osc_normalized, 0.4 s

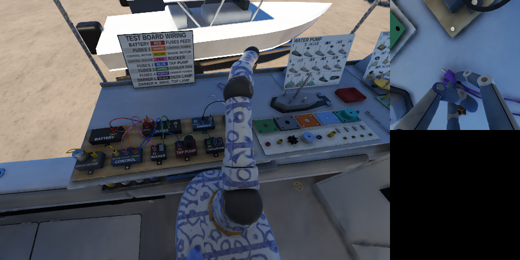R 614 -229 49, -14 -5 -99, 92 36 -14, 19, tips 0 28 101, 10 3 143, -14 0 145. Base. Head -8 55. Camera 12 141 649, 57 -8 -82, -14 -99 0

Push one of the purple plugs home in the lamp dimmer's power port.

[0.050, 0.181, 0.577, 0.047, -0.223, -0.434, 0.94, 0.000, 0.000, 0.000, 0.000, 0.000, 0.000, 0.000, 0.000, 0.000, 0.000, 0.000, 0.000, 0.000, 0.000]
